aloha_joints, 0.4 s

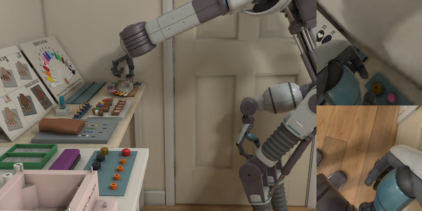R joints -9 13 -16 109 3 -75 8, 166 -155 446, -62 -13 -77, 75 17 -63, 37, tips 21 29 153, 30 87 155, 6 87 154. L joints 87 30 -77 90 31 -76 74, 835 75 817, 0 1 -100, -98 -20 0, 17, tips 24 -32 134, 26 -84 135, 9 -54 93. Torso joints 461. Base. Camera -383 1488 1204, 55 -79 -28, -82 -57 -2
[1.524, 0.531, -1.352, 1.567, 0.536, -1.320, 1.286, 0.14, 0.024, -0.032, 0.134, 0.026, -0.084, 0.135, 0.009, -0.054, 0.093, -0.151, 0.230, -0.286, 1.897, 0.044, -1.309, 0.135, 0.31, 0.021, 0.029, 0.153, 0.030, 0.087, 0.155, 0.006, 0.087, 0.154, 0.461, 0.000, 0.000, 0.000]

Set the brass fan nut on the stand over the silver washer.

[1.519, 0.530, -1.353, 1.566, 0.526, -1.314, 1.291, 0.14, 0.024, -0.032, 0.134, 0.026, -0.085, 0.135, 0.009, -0.054, 0.092, -0.150, 0.230, -0.286, 1.896, 0.045, -1.309, 0.135, 0.31, 0.022, 0.029, 0.153, 0.030, 0.087, 0.154, 0.006, 0.087, 0.154, 0.461, 0.000, 0.000, 0.000]
